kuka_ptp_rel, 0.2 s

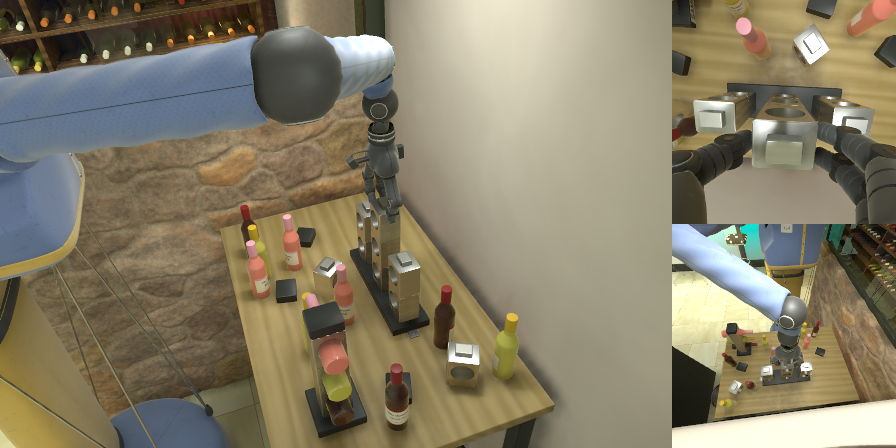R joints 99 27 -113 90 -71 7 64, 836 -134 280, 1 0 -100, 2 100 0, 62, tips 0 -43 176, 15 42 178, -15 42 178. Torso joints 919. Base. Camera 464 -1070 1010, 20 77 -61, 95 -31 -8

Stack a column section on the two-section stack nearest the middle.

PTP_REL {A1 -0.16, A2 -0.03, A3 -0.03, A4 -0.07, A5 0.09, A6 -0.11, A7 -0.03}
GRIP(47.1)
